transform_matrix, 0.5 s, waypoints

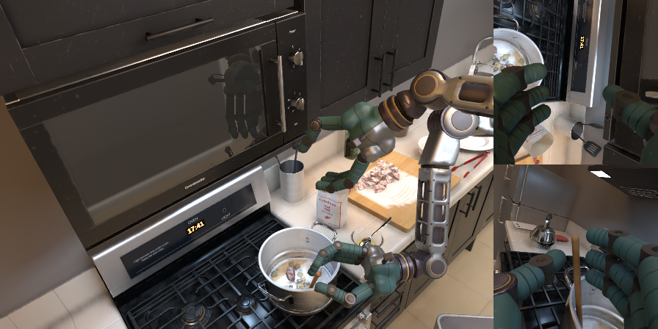R 919 219 261, 96 27 11, 22 -91 35, 29, tips 0 -30 232, 37 28 234, 0 28 234, -37 28 234. L 925 62 569, 73 -16 -67, 55 -44 71, 83, tips 0 57 232, 37 -55 234, 0 -54 234, -37 -55 235. Camera 944 902 1164, 18 -80 -57, -98 -14 -11
right matrix: -0.192 0.219 0.957 0.919 0.307 -0.913 0.270 0.219 0.932 0.345 0.108 0.261; gripper: 0.029; thumb: 0.000 -0.030 0.232; index: 0.037 0.028 0.234; middle: 0.000 0.028 0.234; ring: -0.037 0.028 0.234
left matrix: 0.408 0.554 0.725 0.925 0.884 -0.440 -0.161 0.062 0.230 0.707 -0.669 0.569; gripper: 0.083; thumb: 0.000 0.057 0.232; index: 0.037 -0.055 0.234; middle: 0.000 -0.054 0.234; ring: -0.037 -0.055 0.235

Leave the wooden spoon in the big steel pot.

right matrix: -0.192 0.219 0.957 0.847 0.305 -0.913 0.271 0.204 0.933 0.344 0.109 0.268; gripper: 0.044; thumb: 0.000 -0.038 0.232; index: 0.037 0.035 0.234; middle: 0.000 0.035 0.235; ring: -0.037 0.036 0.235
left matrix: 0.407 0.554 0.726 0.924 0.883 -0.441 -0.159 0.061 0.232 0.706 -0.669 0.569; gripper: 0.084; middle: 0.000 -0.055 0.234
